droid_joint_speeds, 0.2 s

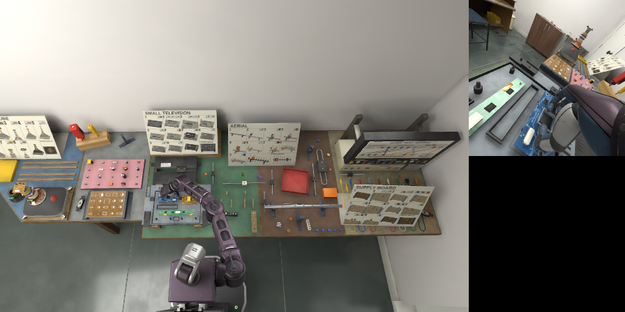R joints 71 -11 -88 40 106 -58 -49, 496 204 849, -13 -1 -99, -1 100 -1, 15, tips 13 19 91, 14 56 92, 5 38 52, -8 35 47, -18 35 43. Torso joints 666. Base. Camera -23 -147 2472, 43 -2 -90, -1 -100 1

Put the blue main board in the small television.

[-0.01, 0.00, 0.00, -0.01, 0.00, 0.01, -0.01, 1.00, 0.000, 0.000, 0.000, 0.000, 0.000, 0.000, 0.000, 0.000, 0.000, 0.000, 0.000, 0.000, 0.000, 0.000, 0.000, 0.000, 0.000, 0.000, 0.00]
